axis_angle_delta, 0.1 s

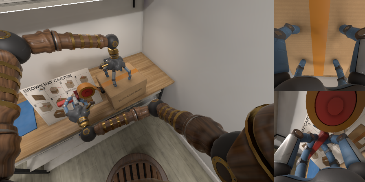R 586 337 180, 90 44 1, -12 25 -96, 17, tips 0 -17 173, 16 16 173, -5 20 175, -17 -13 174. L 739 21 193, 0 0 -100, 33 94 0, 156, tips 0 88 179, 86 -1 179, 0 -88 179, -88 0 179. Base. Camera 111 -12 779, 61 -12 -78, -18 -98 0

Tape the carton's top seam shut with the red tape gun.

right position: 0.1 -0.2 -1.6; rotation: -0.93 -0.36 0.00 1.8; gripper: 0.3; thumb: -0.3 1.8 -1.2; index: -1.9 -3.3 -1.3; middle: 0.6 -3.2 -2.3; ring: 2.7 3.0 -1.9
left position: 0.0 0.1 -0.3; rotation: -0.28 -0.95 -0.14 0.5; gripper: 15.6; thumb: 0.0 0.0 0.0; index: 0.1 0.2 0.1; middle: 0.0 0.0 0.0; ring: 0.1 0.0 0.0
base: 0.0 0.0 0.0
